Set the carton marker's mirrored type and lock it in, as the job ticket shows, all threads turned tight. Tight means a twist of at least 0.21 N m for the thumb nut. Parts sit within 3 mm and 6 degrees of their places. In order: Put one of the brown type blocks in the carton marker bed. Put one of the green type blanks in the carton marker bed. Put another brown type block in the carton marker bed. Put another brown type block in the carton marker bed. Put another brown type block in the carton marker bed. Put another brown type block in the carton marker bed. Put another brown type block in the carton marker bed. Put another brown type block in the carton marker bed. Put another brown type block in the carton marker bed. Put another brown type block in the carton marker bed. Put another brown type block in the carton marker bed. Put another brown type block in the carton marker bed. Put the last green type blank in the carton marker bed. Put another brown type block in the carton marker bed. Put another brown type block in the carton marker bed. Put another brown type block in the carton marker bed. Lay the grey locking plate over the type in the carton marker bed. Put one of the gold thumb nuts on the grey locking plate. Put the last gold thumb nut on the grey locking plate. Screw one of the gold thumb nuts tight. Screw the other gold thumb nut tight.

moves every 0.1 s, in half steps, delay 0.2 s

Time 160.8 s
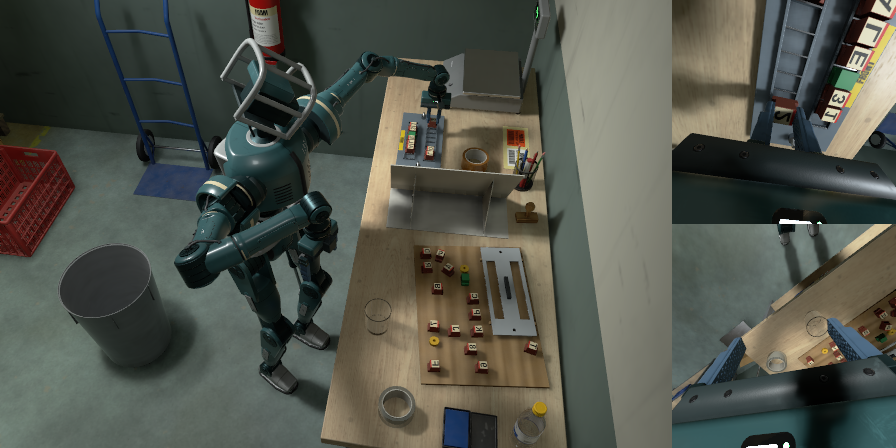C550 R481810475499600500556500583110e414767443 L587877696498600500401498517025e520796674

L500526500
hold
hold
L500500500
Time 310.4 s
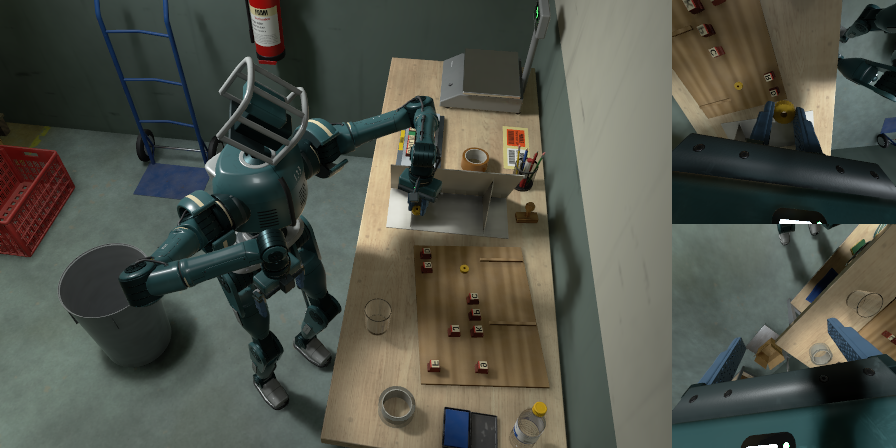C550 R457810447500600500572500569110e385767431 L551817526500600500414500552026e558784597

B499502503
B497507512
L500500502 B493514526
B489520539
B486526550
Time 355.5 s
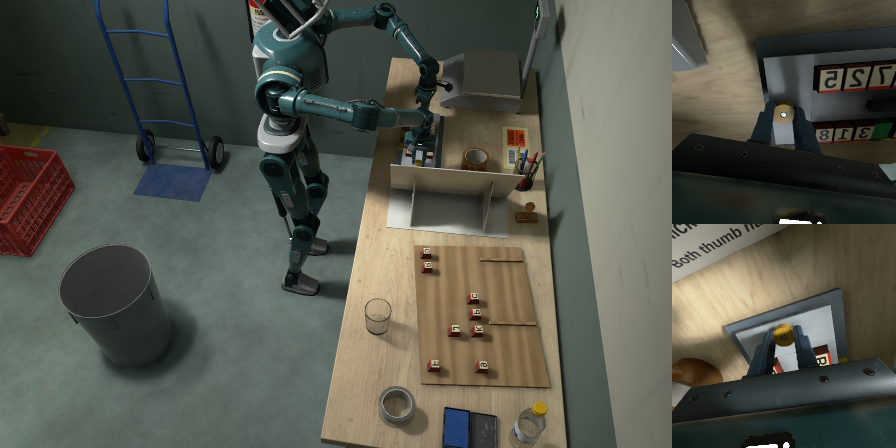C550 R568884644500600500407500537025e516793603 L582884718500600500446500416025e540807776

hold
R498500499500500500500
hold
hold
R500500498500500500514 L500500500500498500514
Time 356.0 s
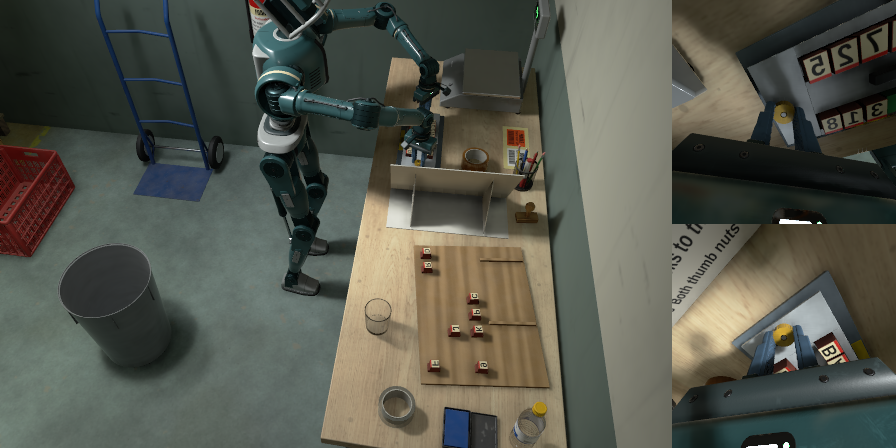C550 R568884644500600500417500556025e516792604 L582884718500600500429500430025e540807776

hold
L500500500
hold
R500500500500492500500 L500500500500494500500
R500500500500454500500 L500500500500458500500
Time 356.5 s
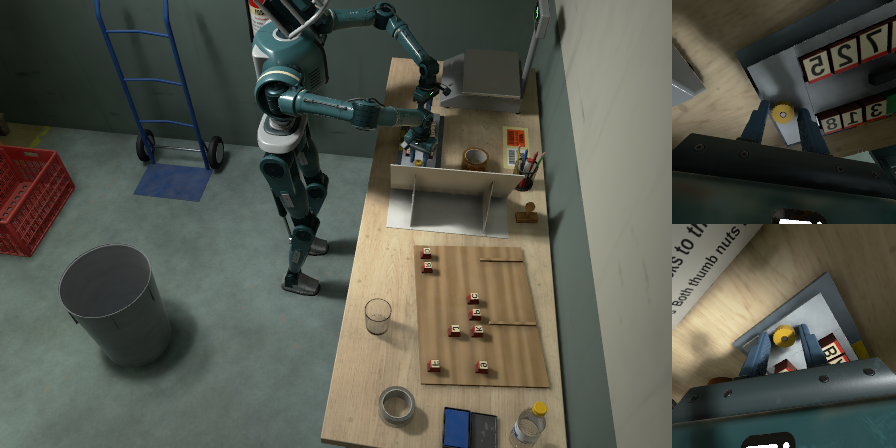C550 R568884644500600500417500556039e516792604 L582884717500600500429500429039e540807776

R498500500500416500500 L500500500500416500500e500498500
R500500500500396500500 L500500500500396500500
R500502500498390500500 L500500500500392500500
R500502500498390500500 L500500500500392500500e500502500
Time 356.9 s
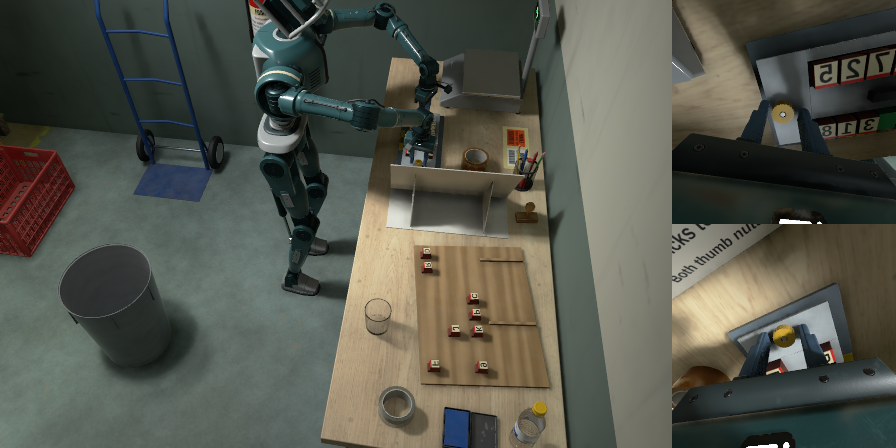C550 R568884644500600500404500529039e516793603 L581884718500600500453500412039e540807776

R500500500498390500500 L500500502500390500500
R500500500500392500500 L500500500498392500500e500496502
R500500500500392500500 L500500500498392500500
R500500500500390500500e500504498 L500500500500390502500
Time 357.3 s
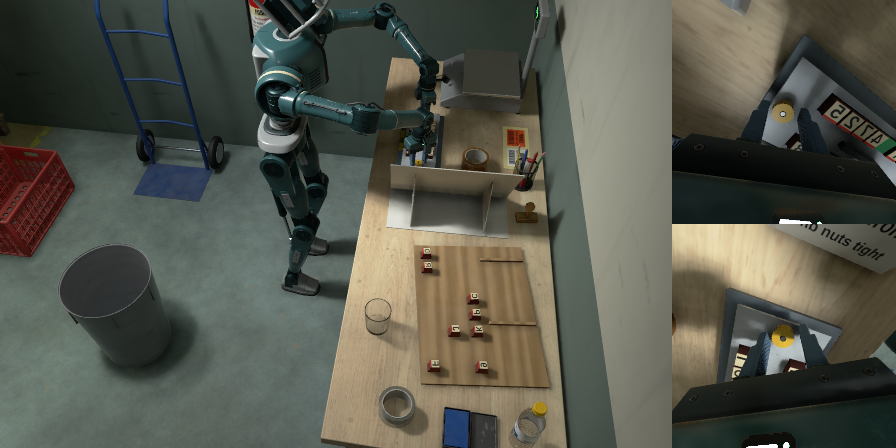C550 R568884644500600500412500453039e516795602 L582884718500600500529500404039e540808776

R500498500500390498500 L500500500500390502500
R500500500500390498500 L500500500500392502500
R500502500498390500500 L500500500500392500500
R500500500498390500500 L500500500500390500500e500502500
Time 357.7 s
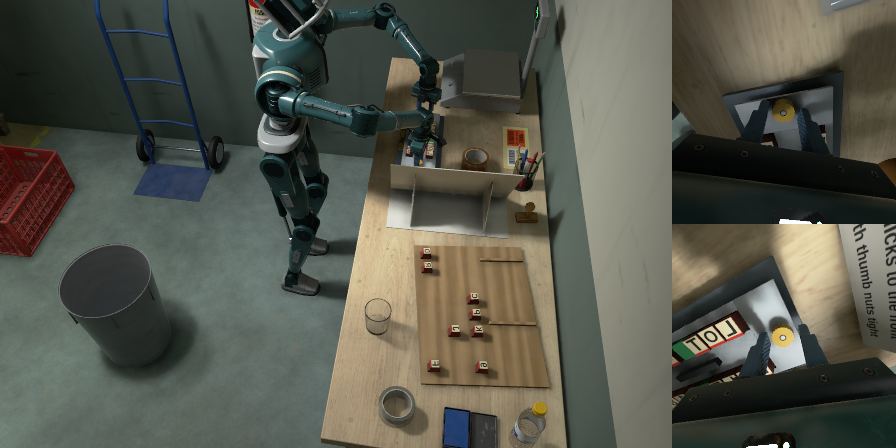C550 R568884644500600500471500404039e515796601 L582884718500600500588500452039e540808776

R500500502500392500500 L500502500500392500500
R500500500500390500500 L500500500500390502500
R500500500500390500500 L500500500500392502500e500498500
R500500500500392500500 L500500500500394500500
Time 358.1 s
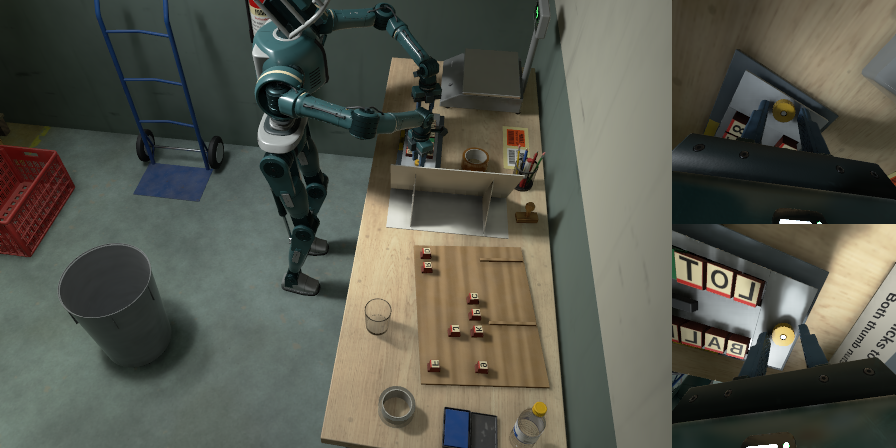C550 R568884644500600500547500412039e515798601 L582884718500600500596500527039e540808777

R500500500498398500500e500500498 L500500500500400500500
R500500500498434499500 L500500500500434500500
R500500500500472500500 L500500500500472500500
hold
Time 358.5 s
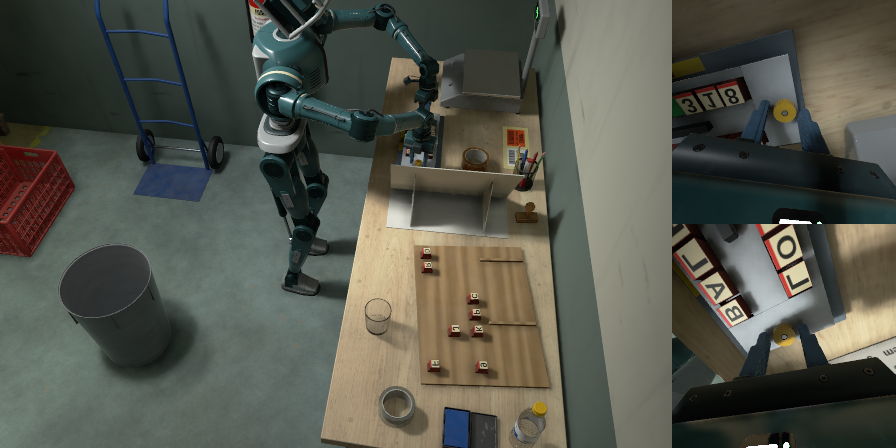C550 R567884644500600500595500469039e515799600 L582884718500600500551500586039e540809776

R500500500500502500461 L500500500500500500461
hold
hold
hold
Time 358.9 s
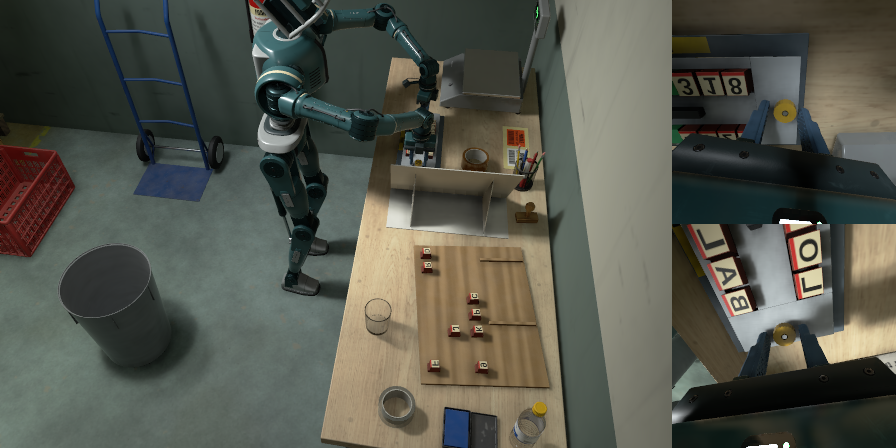C550 R567884644500600500598500481039e515799600 L582884717500600500540500592039e540809776

R498500500500506500500 L500500498500508500500
R498500500500540500500 L500500498500542500500
R498500500502580500500 L500500498500580500500
R500500500502602500500 L500500498500600500500e500498500
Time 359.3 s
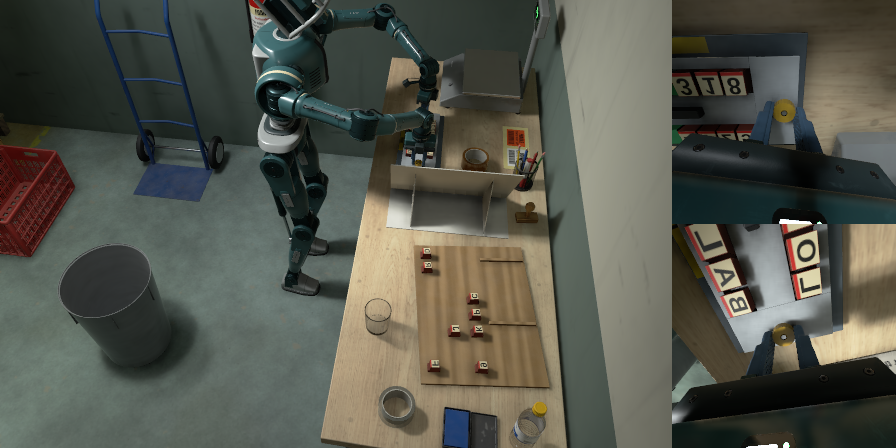C550 R568884644500600500598500480027e515799600 L582884718500600500541500591027e540809776

R500500500502604500500e503490505 L500500500500604500500
R500500500502604501500 L500500500500604500500
R500500500502606501500 L500500500500604500500
R500500500502606500500 L500500500500604500500e499498502
